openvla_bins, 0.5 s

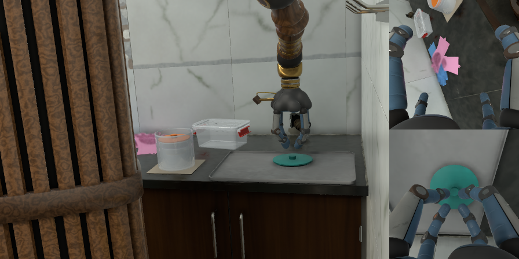R 319 41 1492, 8 97 22, 87 -17 46, 31, tips 0 -25 179, 25 0 179, 0 25 179, -25 0 179. L -549 -133 1569, 76 57 30, -6 52 -85, 195, tips 0 110 179, 110 0 179, 0 -110 179, -110 0 179. Base. Camera 456, -8 -97 -21

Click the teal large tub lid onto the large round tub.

130 157 134 128 128 128 40 128 128 128 128 128 128 128 128 128 128 128 128 128 128 128 128 128 128 255 128 128 128 128 128 128 128 128 128 128 128 128 128 128 128
